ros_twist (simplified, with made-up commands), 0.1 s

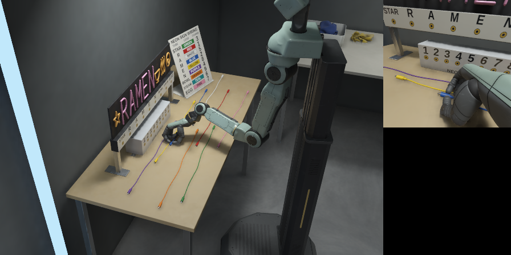R 593 -149 850, 19 45 -87, 95 -32 3, 0, tips 22 42 129, 24 69 131, 8 52 90, -13 48 80. Base. Camera 323 1687 2305, 7 -81 -59, -100 -9 0

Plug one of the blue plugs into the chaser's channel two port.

twist: {linear: {x: 0.000, y: 0.000, z: 0.000}, angular: {x: 0.00, y: 0.00, z: 0.00}}
gripper: {position: 0.000}
thumb: {thumb_x: -0.005, thumb_y: -0.032, thumb_z: 0.001}
index: {index_x: -0.011, index_y: 0.026, index_z: 0.001}
middle: {middle_x: 0.000, middle_y: 0.000, middle_z: 0.000}
ring: {ring_x: 0.000, ring_y: 0.000, ring_z: 0.000}
cmd_vel: {linear: {x: 0.000, y: 0.000}, angular: {z: 0.00}}
